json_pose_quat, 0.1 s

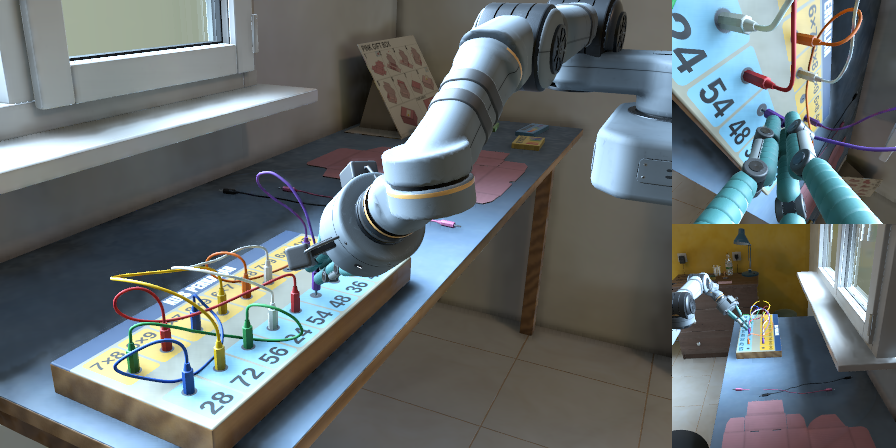R 442 370 84, 64 -45 -62, 76 46 46, 7. Camera 57 1030 430, 45 -82 -35, -88 -48 0
{"arm": {"position": [0.442, 0.370, 0.084], "rotation": [0.436, 0.521, 0.734, 0.004], "gripper": 0.007}}

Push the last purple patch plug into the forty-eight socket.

{"arm": {"position": [0.442, 0.370, 0.080], "rotation": [0.434, 0.521, 0.735, 0.002], "gripper": 0.000}}
